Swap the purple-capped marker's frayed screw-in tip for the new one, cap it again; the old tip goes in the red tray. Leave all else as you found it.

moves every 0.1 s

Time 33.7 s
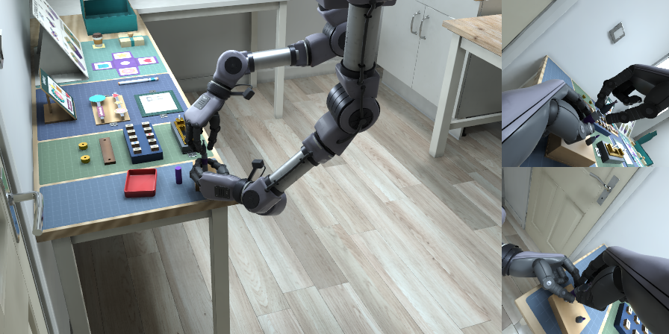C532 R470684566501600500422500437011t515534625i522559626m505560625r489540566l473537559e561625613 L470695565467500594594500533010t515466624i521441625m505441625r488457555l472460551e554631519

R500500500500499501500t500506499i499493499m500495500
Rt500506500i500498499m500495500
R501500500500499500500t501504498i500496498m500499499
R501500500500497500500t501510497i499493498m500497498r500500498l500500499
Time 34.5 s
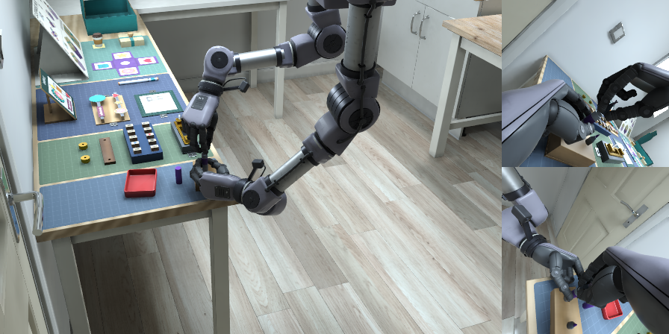C532 R470684566500600500464500407004t514538624i521556626m505558625r489540562l473537556e552629619 L470695565466500594594500534010t515466624i521441625m505441625r488457555l472460551e554631519

R499500501500447499500t502514495m500494497l500500498
R499500502499447499500i499491497r500500497l500500498
R499500501499446499500l500501498
R499499502500446499500r500501497l500501498
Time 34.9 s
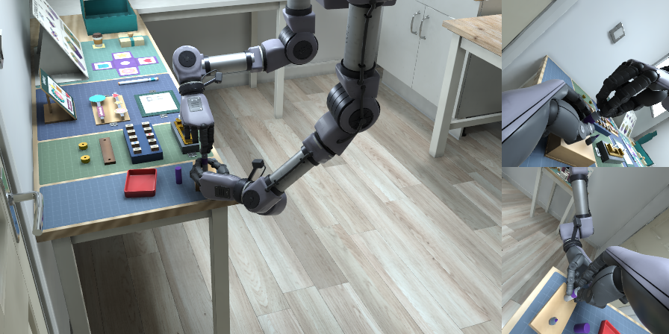C532 R470684566499600500540500408004t514538624i521556626m505558625r489540559l473538553e532632618 L470695565466500594594500534010t515466624i521441625m505441625r488457555l472460551e554631519

R499499501500446499500l500501498
R499499500500450499500
R499499500500468499500t503514495r500501499l500501499
hold
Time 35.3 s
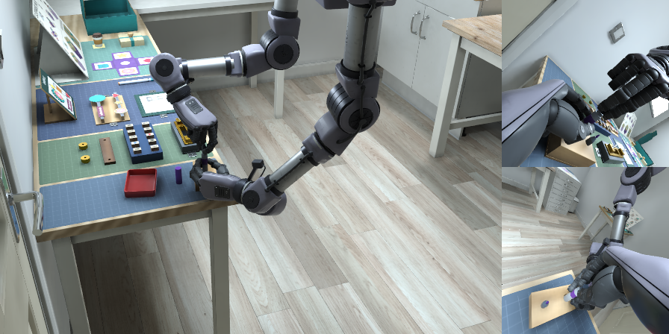C532 R469684566500600499583499445004t514538624i521556626m505558625r488542557l472539552e519632608 L470695565466500594594500534010t515466624i521441625m505441625r488457555l472460551e554631519

Rt502512496i499493497r500501499l500501499
Rt502510497i500494498m500496498r500501499l500501499
Rt501507498i500495499m500497499
Rt500503499i500498499m500499499
R500500500501501500500t500500499i500500499m500500499r500499501l500499501
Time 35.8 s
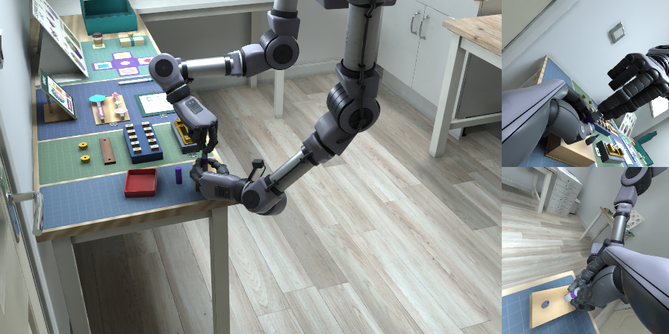C532 R470684567500600500583499445005t514537625i521556626m505558625r488543556l472540551e518632608 L470695565467500594594500533010t515466624i521441625m505441625r488457555l472460551e554631519

R501500500500504500500t501500500i500501500m500501500
R501500500500509500500t501500500i500501500
R501500500500524500500t500499500i500501500m500501500
R501500499500540501500t500497500i500503500m500503500
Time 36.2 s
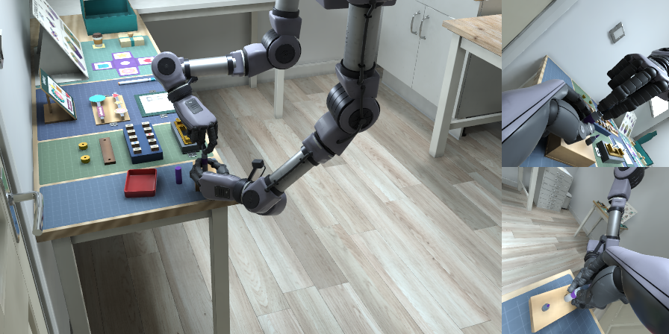C532 R470684566500600500573500431008t515536625i521557626m505560625r488542557l472539552e521633611 L470695565467500594594500533010t515466624i521441625m505441625r488457555l472460551e554631519

R502500500500549500500t500496500i500504500m500504500
R502500499500550500500t500497500
R501500499500550500500i500503500m500501500r500499503l500499503
R501500499500550501500m500499500r500499505l500499505
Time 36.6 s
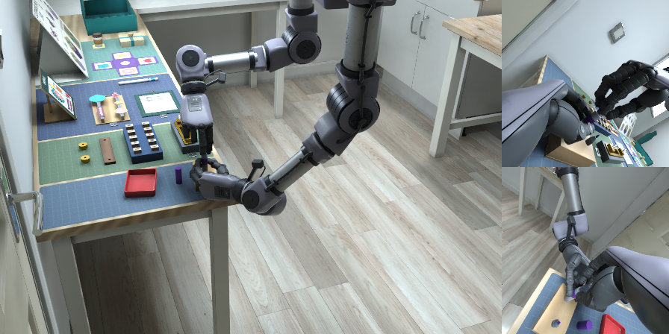C532 R470684566501600501510501401016t515532624i522561626m505563625r488541557l473539552e536632620 L470695565467500594594500533010t515466624i521441625m505441625r488457555l472460551e554631519

R500500499500550501500i500501500m500498500r500498506
R500500498500549501500r500499506l500499504
R500500498500550501500l500499503
R500499499500547501500
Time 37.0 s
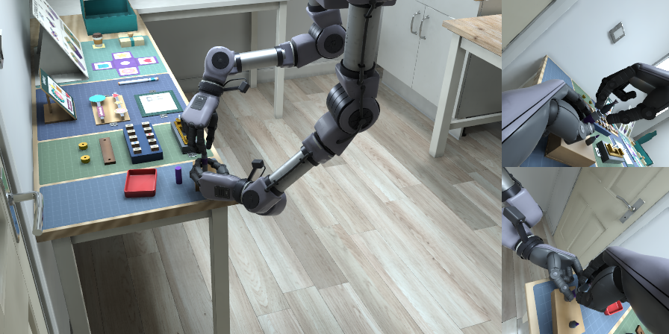C532 R470684566502600500441501419015t515532624i522562626m505562625r489540565l473537558e554628618 L470695565467500594594500533010t515466624i521441625m505441625r488457555l472460551e554631519

R499499499500530501500r500500501
Ri500499499l500500501
hold
hold
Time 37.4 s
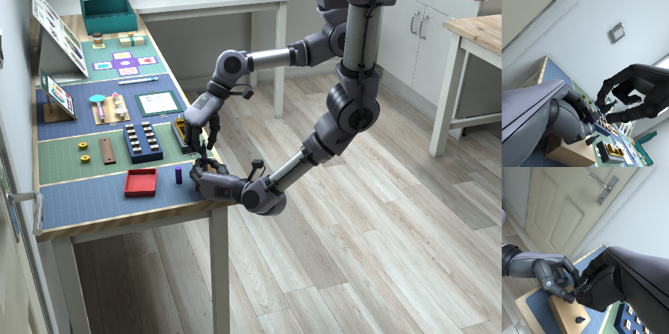C532 R470683565501600500422500437015t515532624i522561625m505561625r489540566l473537559e560626613 L470695565467500594594500533010t515466624i521441625m505441625r488457555l472460551e554631519

R501500500500500501500t500502500i500499500m500498500
Rt500505500i500497500m500495500
R501500500501499501500m500495500
Rt500505500i500496500m500495500
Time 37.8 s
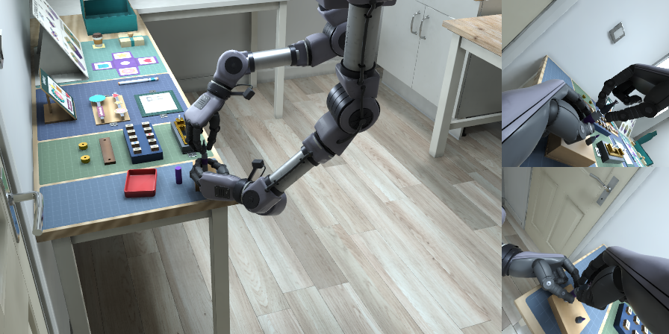C532 R470683566500600500422500437008t515536625i522559625m505558626r489540566l473537560e561625613 L470695565467500594594500533010t515466624i521441625m505441625r488457555l472460551e554631519

Rt500505500i500496501m500500499
R500501500500496500500t500501499i500499500m500498499
R500501501500483500500t501506498i500499499m500496498l500500499
R500501502500468500500t502510496i500497497m500493497r500500497l500500497
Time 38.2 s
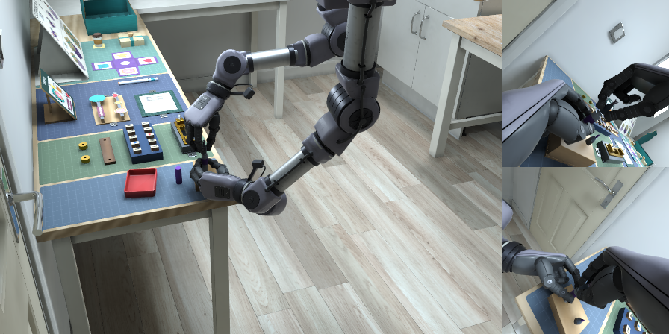C532 R470684565499600500430500429006t515537624i521558625m505558625r489540566l473537559e559626615 L470695565467500594594500533010t515466624i521441625m505441625r488457555l472460551e554631519

R500500502500456500500t501512496i500495498
R500500501500449499500t501512496i500494498m500493497r500500497l500500497
R499500501499446499500t501513496i499493498m500492497r500500497l500500498
R499499502499446499500l500500498
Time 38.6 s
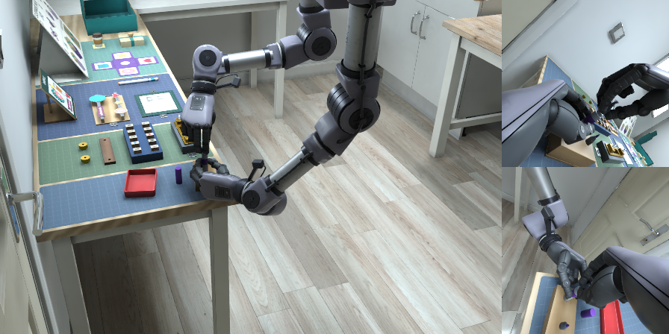C532 R470684566499600501483501402004t515538624i521558625m505557625r489540562l473537556e542631621 L470695565466500594594500534010t515466624i521441625m505441625r488457555l472460551e554631519

R499499502500447499500r500500497l500500498
R499500501500447499500r500501497l500501498
R499500501500447499500
R500499501500450499500r500501498l500501498
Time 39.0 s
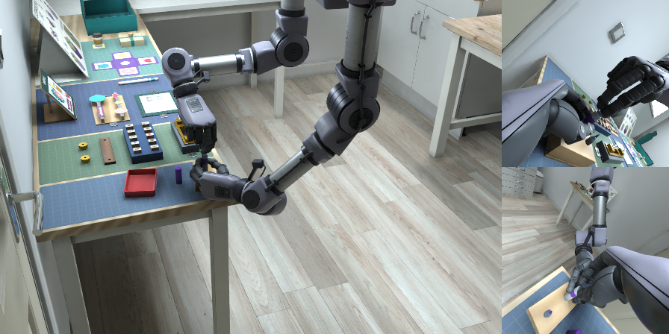C532 R470684567499600499565500424004t515538624i521557625m505557625r488541558l473538553e524633613 L470695565466500594594500534010t515466624i521441625m505441625r488457555l472460551e554631519

R500499501500468499500
R500500500501489499500
Rt501513495i500495498r500501499l500501499
hold
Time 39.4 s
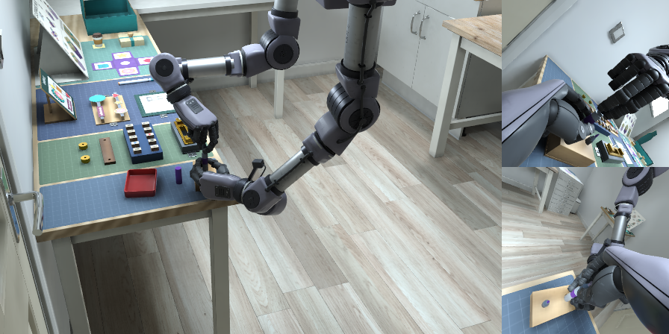C532 R469684567500600499584500445004t515538624i521557625m505557625r488541557l473539552e518632608 L470695565466500594594500534010t515466624i521441625m505441625r488457555l472460551e554631519

Rt500508497i500497499m500495498
Rt500503499i500499499m500498499
R500500501500502500500t500500501i500501500m500501500r500499501l500499501
R500500500500504500500t501500500
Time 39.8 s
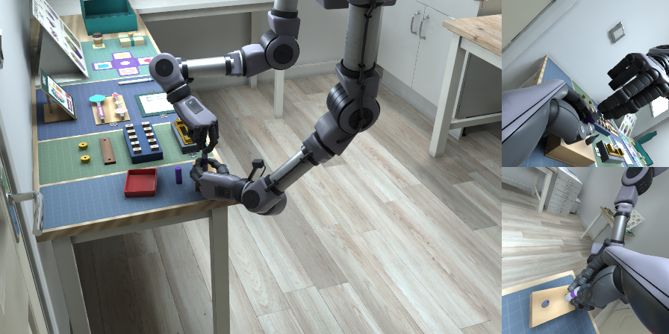C532 R469683567500600499583500445006t515537624i521558625m505557626r488542556l472539551e518632608 L470695565467500594594500533010t515466624i521441625m505441625r488457555l472460551e554631519

R501500500500509500500t500499500i500501500m500501500
R502500500500524500500i500501500
R502501500500540500500t500497499i500503500m500503499
R502501500500549500500m500503499
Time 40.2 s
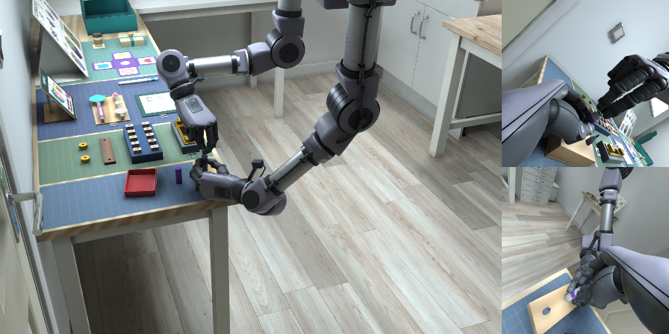C532 R470684567500600500561500421010t515535624i522560625m505560626r488541557l473538552e524633614 L470695565467500594594500533010t515466624i521441625m505441625r488457555l472460551e554631519

R501500499500551500500t500498500i500501500m500503500
R501500498500551500500i500499500
R501500498500550501500t500499500i500499500m500500501r500500501l500500501
R500499499500550501500t500499500i500500501m500499500r500499505l500499504
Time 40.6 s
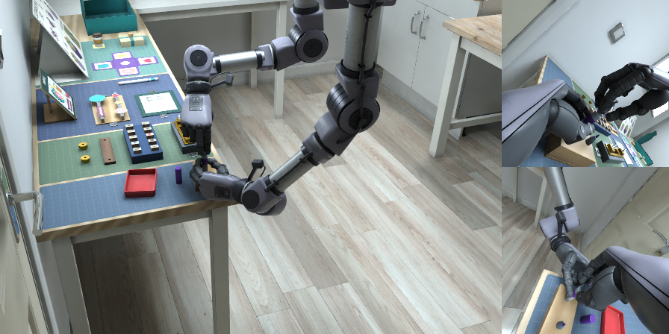C532 R470684566501600501501501400014t515533624i522560625m505563626r488541557l473538552e541631620 L470695565467500594594500533010t515466624i521441625m505441625r488457555l472460551e554631519

R500499499499551501500r500499506l500499505
R500499498499550501500i500501500r500499506l500499505
R500499498500547501500r500500504l500500503
R499499499500531501500l500500502
